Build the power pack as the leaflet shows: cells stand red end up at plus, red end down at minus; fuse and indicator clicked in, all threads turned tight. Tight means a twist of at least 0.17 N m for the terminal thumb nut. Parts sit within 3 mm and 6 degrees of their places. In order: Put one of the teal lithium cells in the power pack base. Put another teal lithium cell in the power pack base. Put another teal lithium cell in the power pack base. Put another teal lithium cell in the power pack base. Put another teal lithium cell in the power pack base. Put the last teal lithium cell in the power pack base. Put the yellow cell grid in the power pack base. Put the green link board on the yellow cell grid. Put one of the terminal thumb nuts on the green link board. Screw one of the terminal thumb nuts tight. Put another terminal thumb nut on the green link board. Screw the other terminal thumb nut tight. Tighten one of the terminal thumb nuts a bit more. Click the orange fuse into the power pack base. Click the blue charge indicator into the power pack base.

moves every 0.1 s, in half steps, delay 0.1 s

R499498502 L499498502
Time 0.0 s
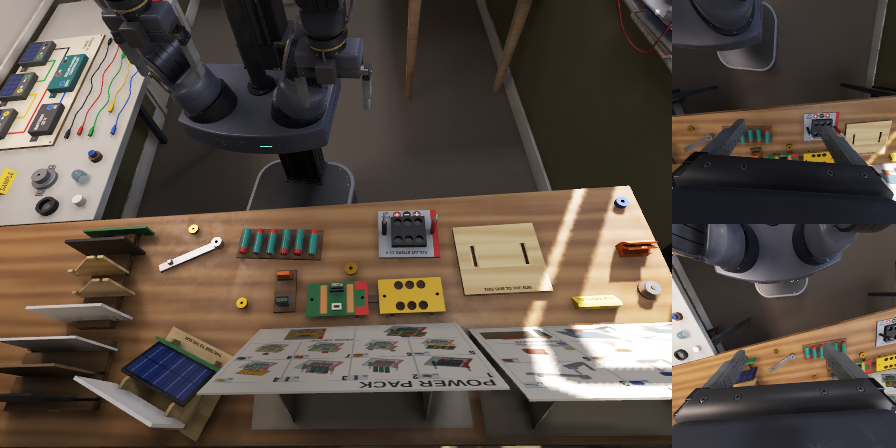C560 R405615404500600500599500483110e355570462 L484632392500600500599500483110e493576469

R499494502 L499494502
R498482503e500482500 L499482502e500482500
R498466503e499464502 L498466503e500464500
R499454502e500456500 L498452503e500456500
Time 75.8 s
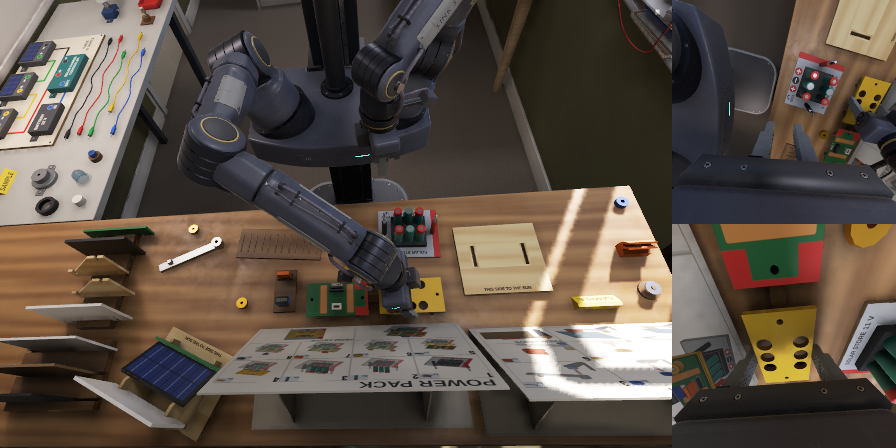C560 R517699314534594501499500600075e436611350 L505657371500600500517500401027e555555411

R495466504 L552508503
R492448504 L575512502
R493428510 L594514503
R497414518500502500500 L606516502
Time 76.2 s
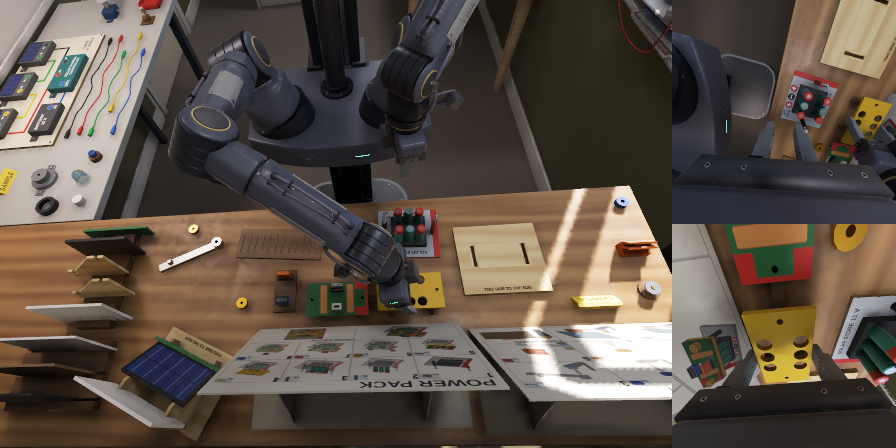C560 R516690315534594500499500600075e434607351 L518660371500600500517500401027e558554418

R510410534 L611518503
R527416551500502500500 L610518500
R539430572500504500500 L615518501
R545454589e520456527 L614518502
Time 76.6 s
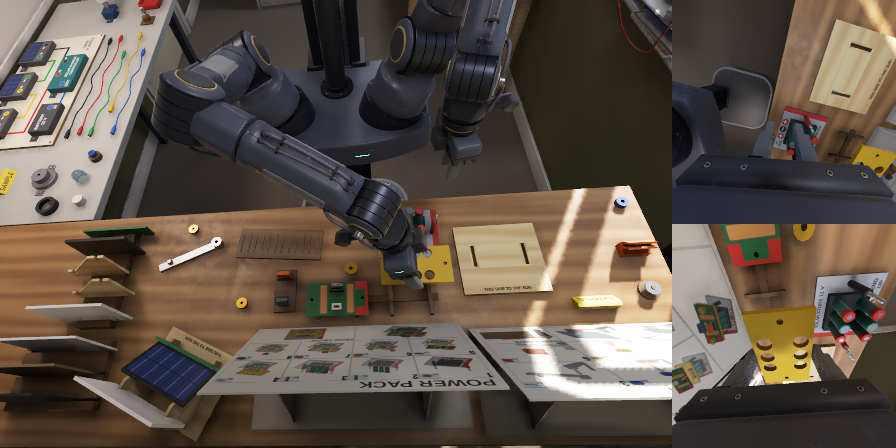C560 R520671323534594499501500600075e433594356 L543664371499600500517500401027e559554427

R542478599500502500500e520466524 L612518501
R534494603 L610518500
R528504591501502498500 L612518501
R520510571 L610516500
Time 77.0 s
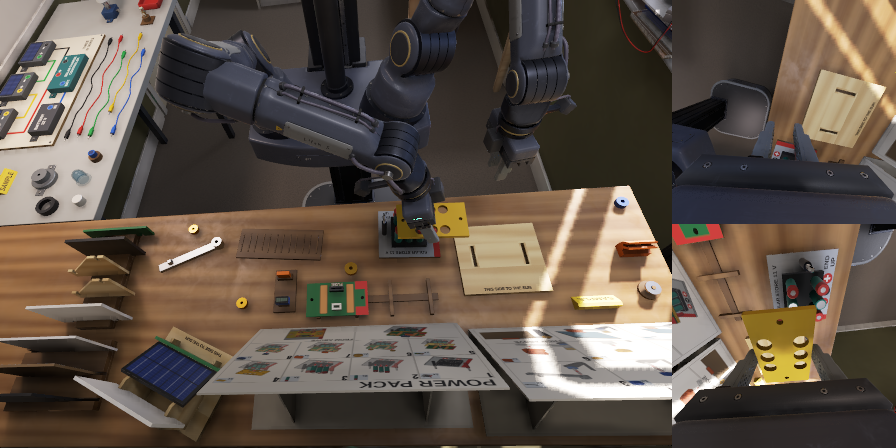C560 R528667342534594499503500600075e438585362 L565668371499600500517500401027e560554427

R511510547 L599514499
R504508525 L586514500
L560510501
R498500503 L533504502
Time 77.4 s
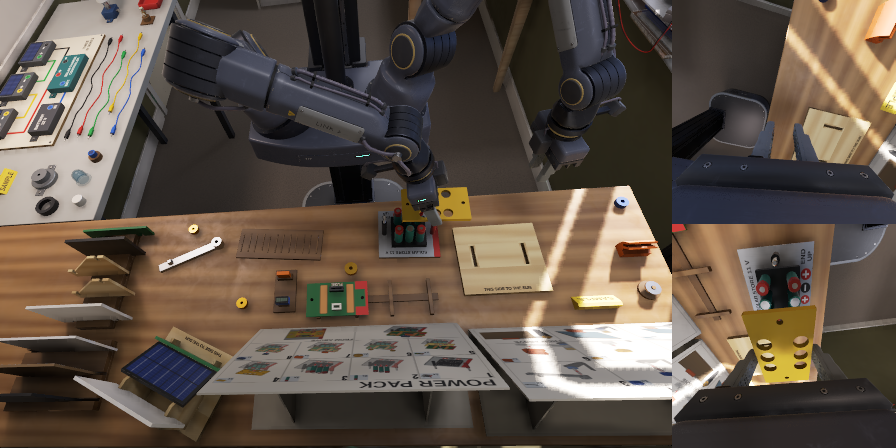C560 R532670353534594499504500600075e441582365 L587672371499600500517500401027e565557421

L514500500
hold
hold
hold
hold
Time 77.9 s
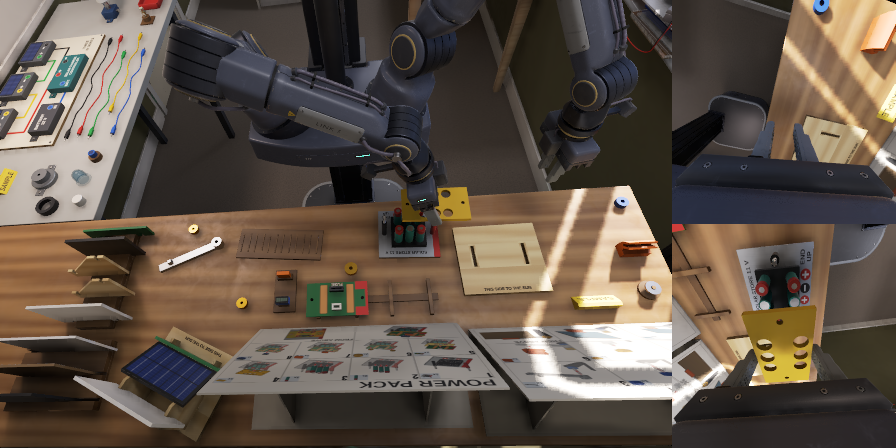C560 R532670353534594499503500600075e441582365 L592672371500600500517500401027e566558420

hold
L496496502
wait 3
R492500501
R483504503
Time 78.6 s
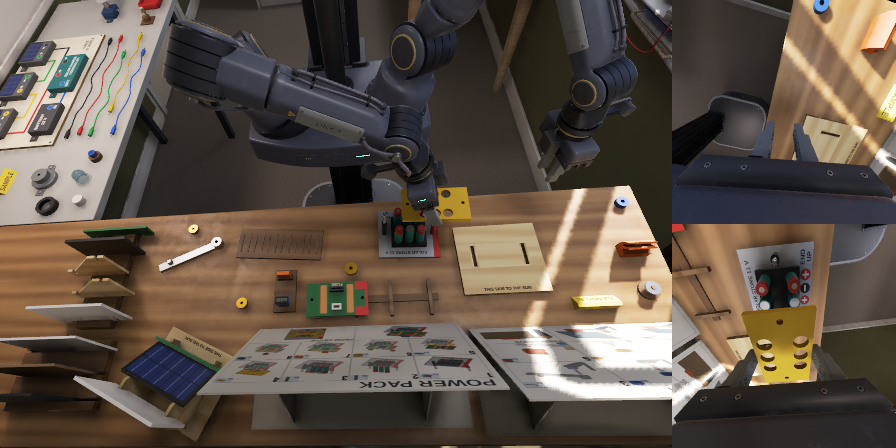C560 R532670353534594499503500600075e441582365 L592672371500600500517500401027e566558420

R470508504
R460514504
R457518501
R462520502
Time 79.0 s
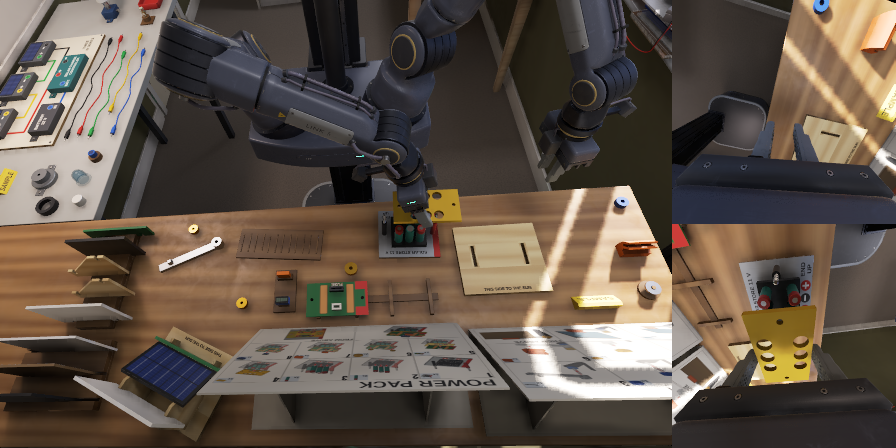C560 R526672353534594499503500600075e437581365 L592672371500600500517500401027e566558420

R470520504
R480516503
R489510502
R494506501
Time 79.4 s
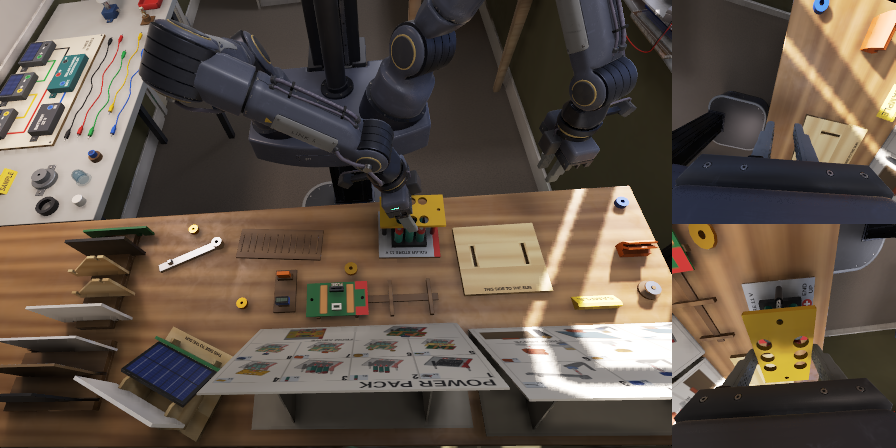C560 R520677354534594499503500600075e434581365 L592672371500600500517500401027e566558420

R499502502
hold
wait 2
R499500502
R499506502
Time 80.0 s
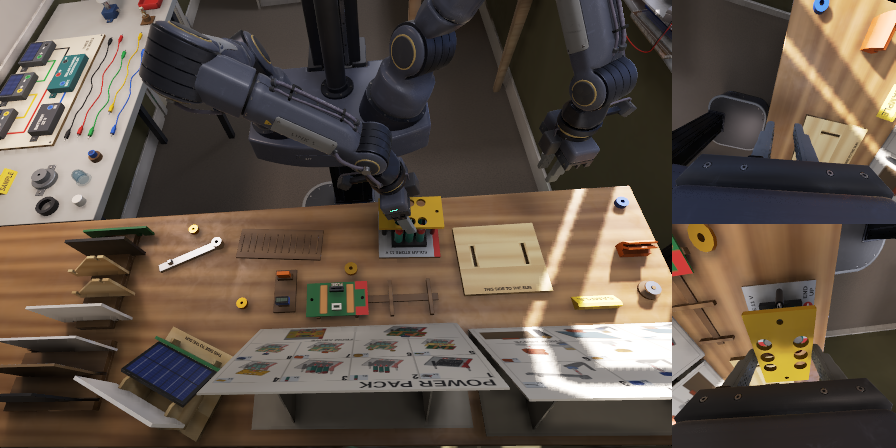C560 R520678354534594499503500600075e434581364 L592672371500600500517500401027e566558420

R499510502
R498510503
R496510502
R497510500
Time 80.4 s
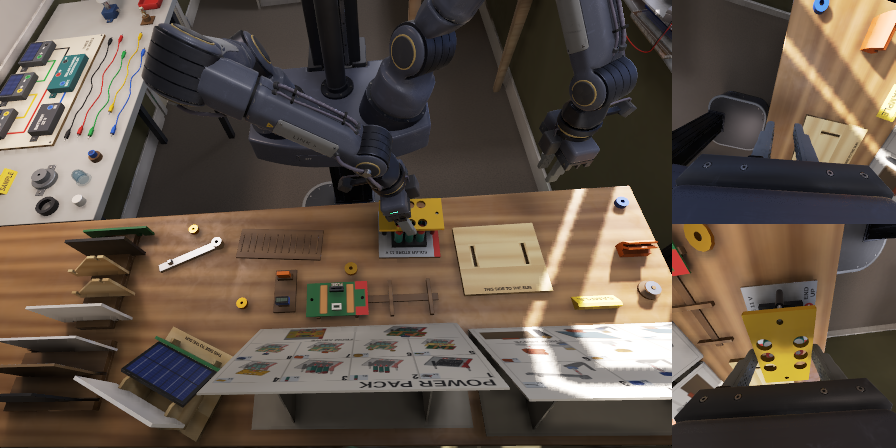C560 R520680354534594499503500600075e435582364 L592672371500600500517500401027e566558420

R499510502
R499508502
R498508503
R498508503
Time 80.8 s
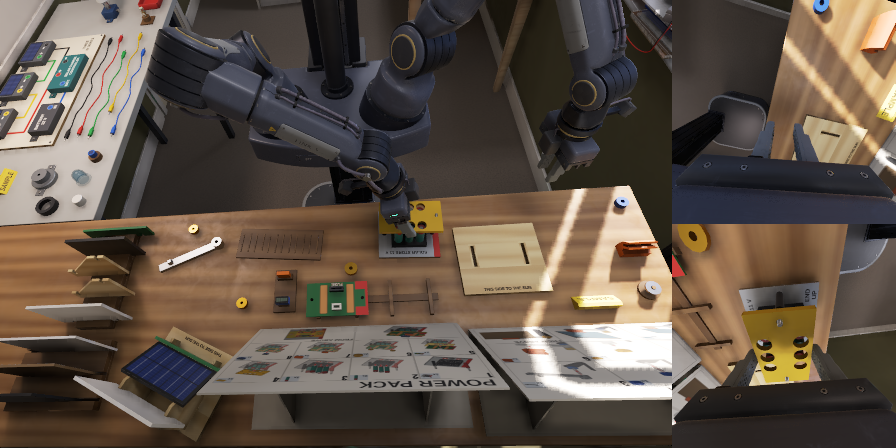C560 R520682353534594499503500600075e435583363 L592672371500600500517500401027e566558420

R499510502
R497510500
R497510500
R498510503
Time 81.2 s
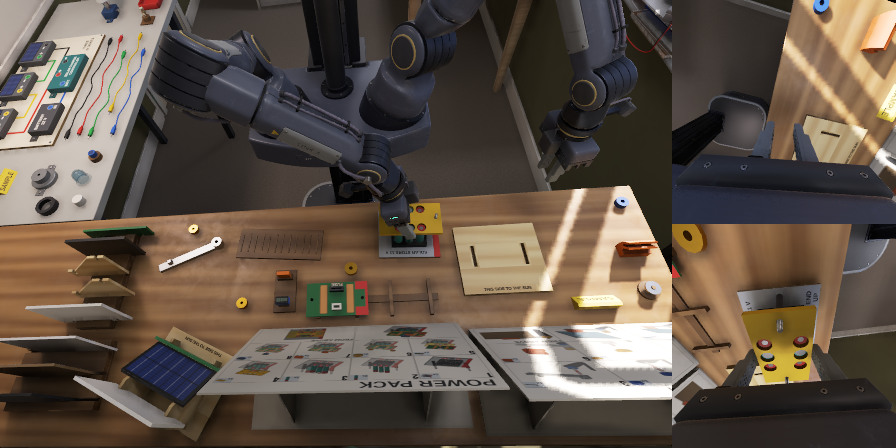C560 R520685353534594499503500600075e436584363 L592672371500600500517500401027e566558420

R498506503
hold
hold
R499500502500500500513
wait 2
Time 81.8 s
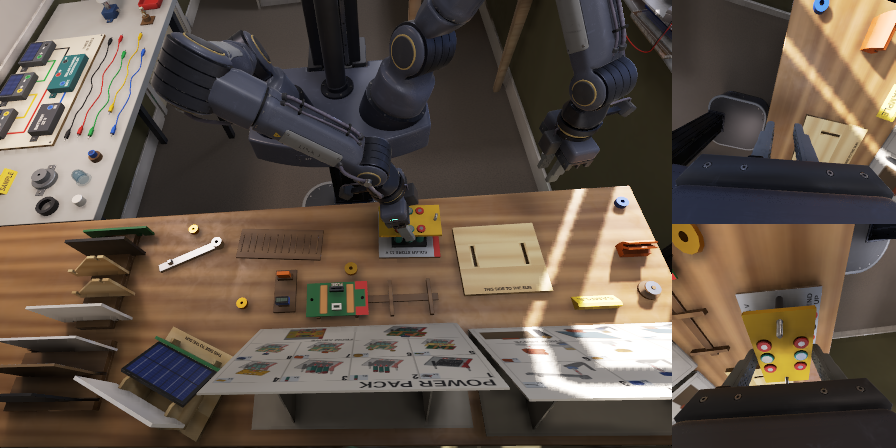C560 R520687354534594499503500600075e437585362 L592672371500600500517500401027e566558420

hold
hold
hold
R499494502
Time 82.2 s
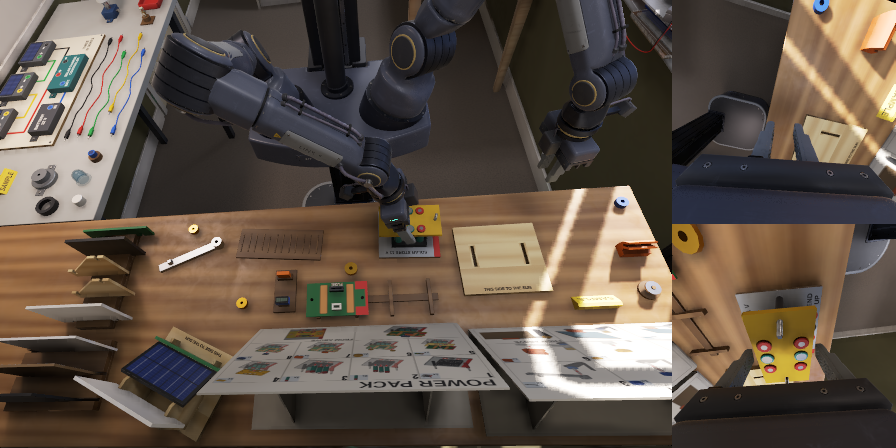C560 R520687353534594499503500600088e437585362 L592672371500600500517500401027e566558420

R496490502
R492478501
R487464501
R476454493499500502506
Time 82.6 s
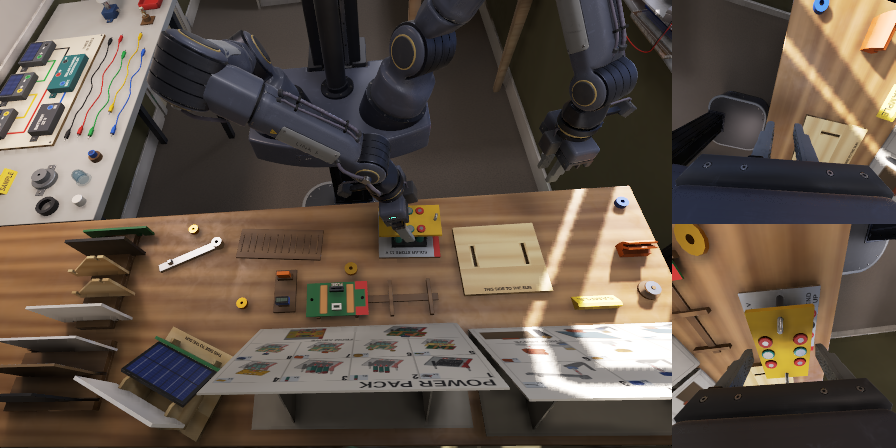C560 R519683353534594499503500600088e436583363 L592672371500600500517500401027e566558420

R458450480
R441458465500498507500e442494505
R427472448501498513500
R420486436500498517500
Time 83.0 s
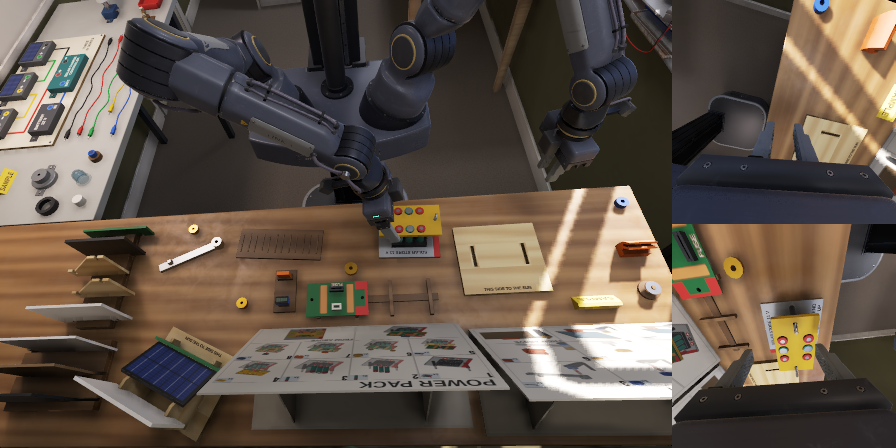C560 R509674347530595499503500600088e426580365 L592672371500600500517500401027e566558420

R415498427499498522500
R416510425501498523500
R418518422501498523500
R427520426499498522500
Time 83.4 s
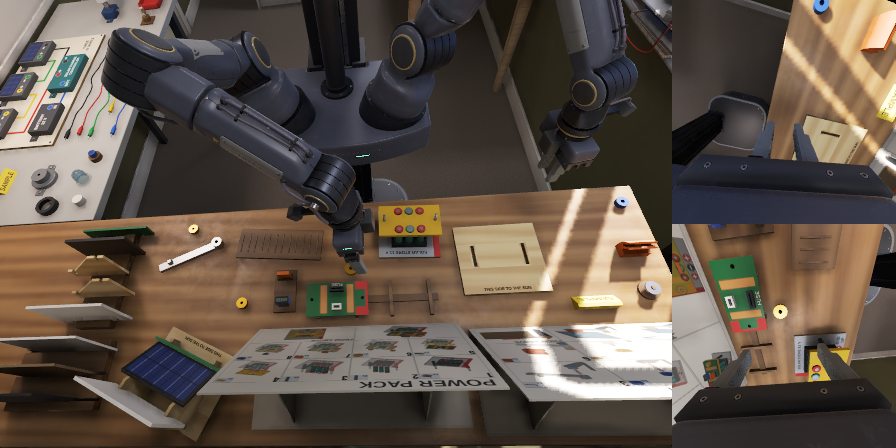C560 R492674333517599500501500600094e419582364 L592672371500600500517500401027e566558420

R437518433500498520500
R452512446498498516500
R467504464497498510500
R481500482
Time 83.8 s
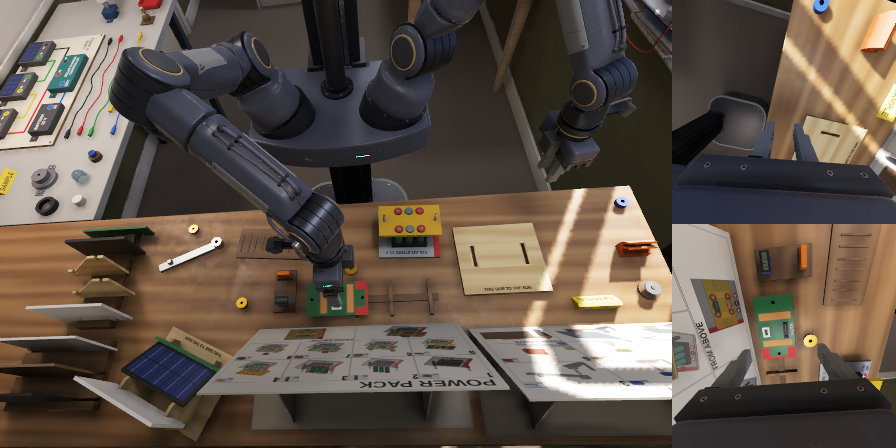C560 R478678317501600500499500600094e420587361 L592672371500600500517500401027e566558420

R492500494
R497500500
hold
hold
R499504502
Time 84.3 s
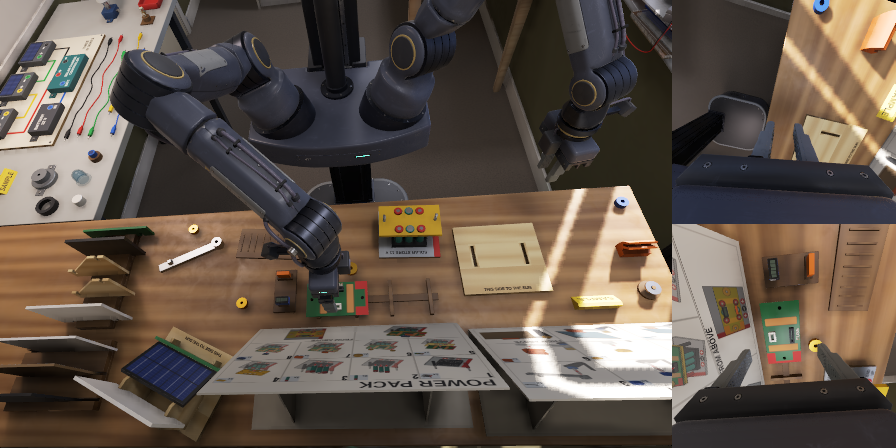C560 R477678315500600500499500600094e420588360 L592672371500600500517500401027e566558420

R499512502
R498526499
R498538499
R498548499e504532481
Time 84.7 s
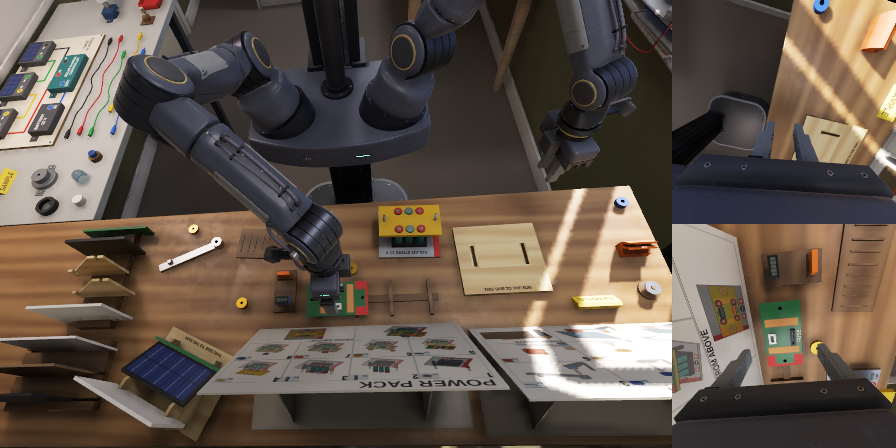C560 R477683315500600500499500600094e421590359 L592672371500600500517500401027e566558420

R498552499500500500500
R498550499
R498544499
R499534502
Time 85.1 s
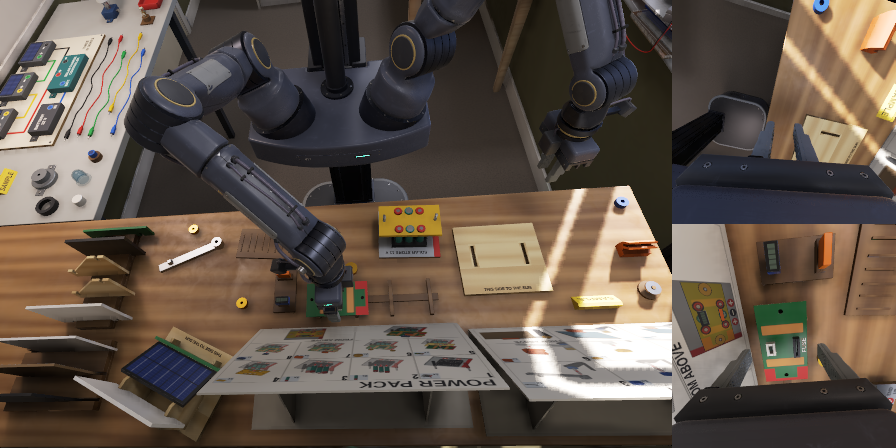C560 R477694314500600500499500600094e422596355 L592672371500600500517500401027e566558420

R498526503
R499514502
R499506502
R499502502
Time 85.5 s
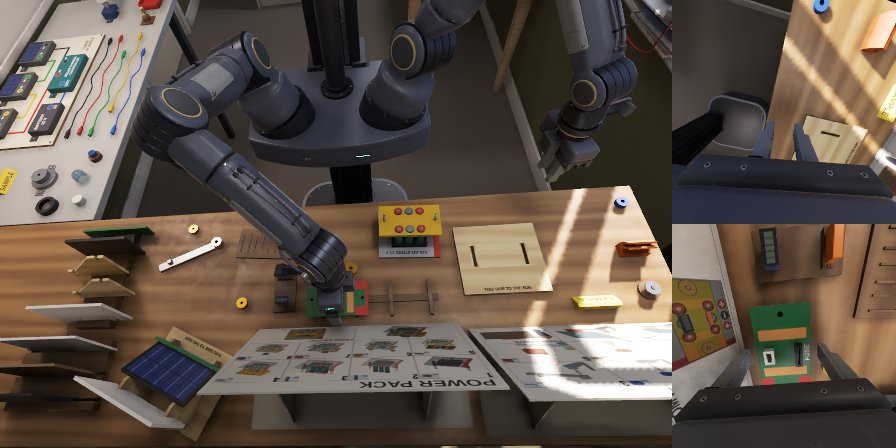C560 R477699314500600500499500600094e423599354 L592672371500600500517500401027e566558420

hold
hold
R497498500500500500460
R497498500500500500460
R499498502500500500460
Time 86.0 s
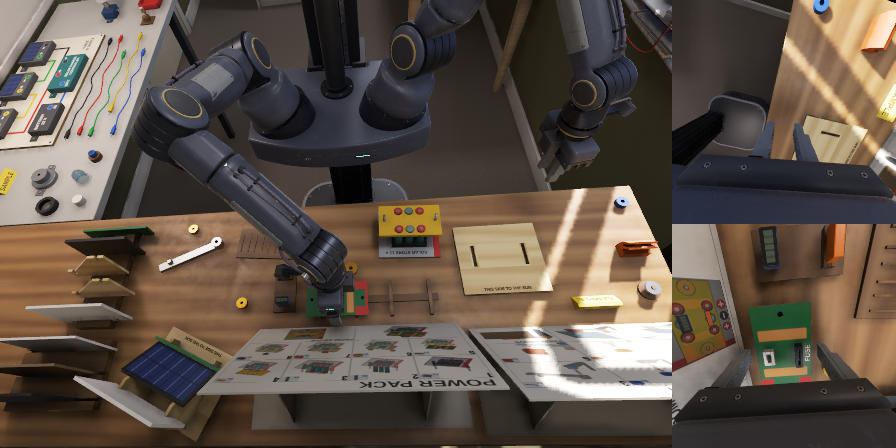C560 R477699314500600500499500600094e423599354 L592672371500600500517500401027e566558420

hold
R499498502500500500460
R499498502500500500460
R498498503500500500490
